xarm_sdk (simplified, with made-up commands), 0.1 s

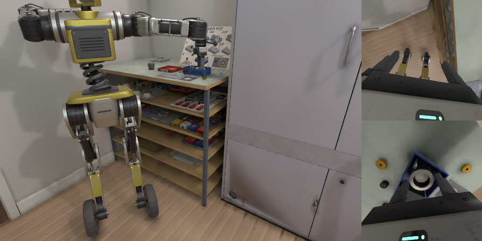R 116 -595 898, 0 0 -100, -98 20 0, 70. L 403 -2 1003, 0 0 -100, 0 -100 0, 110. Base. Camera -1120 -3 1156, 86 -31 -41, -35 -93 -3
right.set_servo_cartesian([115.6, -595.3, 897.8, 179.7, 0.1, -101.8])
right.set_gripper_position(538)
left.set_servo_cartesian([403.5, -1.6, 1003.3, 180.0, 0.0, 0.0])
left.set_gripper_position(850)
base.move(0.0, 0.0, 0.0)

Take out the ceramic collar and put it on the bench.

right.set_servo_cartesian([115.6, -595.3, 894.8, 179.7, 0.1, -101.8])
left.set_servo_cartesian([403.3, -1.5, 1002.8, 180.0, 0.0, 0.0])
base.move(-0.1, -0.1, 0.0)
